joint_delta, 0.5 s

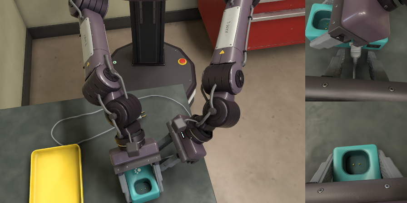R joints 88 -10 -39 6 -37 -34 49, 839 -10 22, 66 21 -72, 30 -95 0, 70. L joints 100 8 -124 33 -25 55 82, 755 29 25, 21 -67 -72, -96 -30 0, 40. Torso joints 521. Camera 1090 9 786, -56 1 -83, 1 100 0

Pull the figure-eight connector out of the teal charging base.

R500500497501497500505490 L488486498479506503502460
